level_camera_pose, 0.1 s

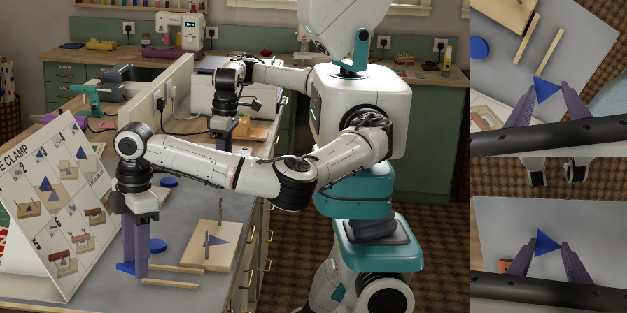R -12 645 1674, 0 100 0, -25 0 -97, 53. L -176 641 1135, 0 100 0, 50 0 -87, 53. Base. Camera 732, 1 34 94, 100 -3 0
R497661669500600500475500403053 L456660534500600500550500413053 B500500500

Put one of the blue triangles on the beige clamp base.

R493654661500600500462500408047 L455652542500600500561500420047
